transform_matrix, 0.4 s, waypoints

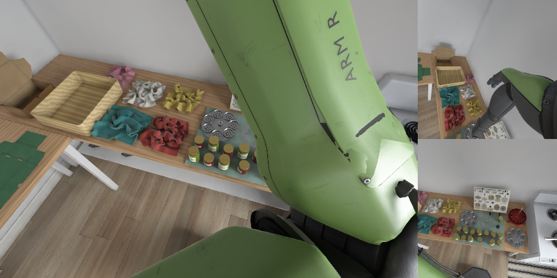R 592 -25 931, 0 0 -100, 100 0 0, 96, tips 15 -12 123, 23 106 124, 6 106 125, -10 40 66. Base. Head -25 57. Camera 108 -29 883, 50 -23 -84, -42 -91 0
matrix: 0.000 1.000 0.003 0.592 1.000 0.000 0.000 -0.025 0.000 0.003 -1.000 0.931; gripper: 0.096; thumb: 0.015 -0.012 0.123; index: 0.023 0.106 0.124; middle: 0.006 0.106 0.125; ring: -0.010 0.040 0.066
base: 0.000 0.000 0.000
head: -0.437 0.997

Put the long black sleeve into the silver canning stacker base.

matrix: 0.000 1.000 -0.005 0.605 1.000 0.000 0.000 -0.025 0.000 -0.005 -1.000 0.926
base: 0.076 0.000 -0.002
